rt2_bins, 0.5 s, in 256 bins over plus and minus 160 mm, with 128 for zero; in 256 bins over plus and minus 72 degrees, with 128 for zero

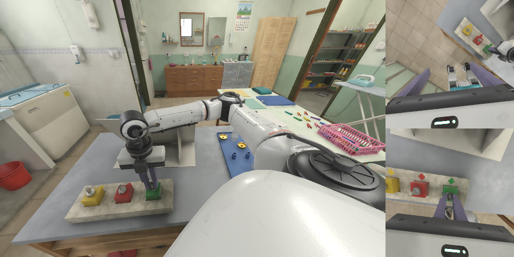R 413 -190 101, 0 0 -100, -72 -70 0, 18. L 426 112 391, 0 0 -100, 0 -100 0, 128. Base. Head -52 34. Camera 125 -69 536, 51 -65 -57, -78 -62 0

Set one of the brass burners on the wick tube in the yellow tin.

0 128 127 138 128 128 128 193 128 128 128 128 128 128 0 128 128 128 128 128
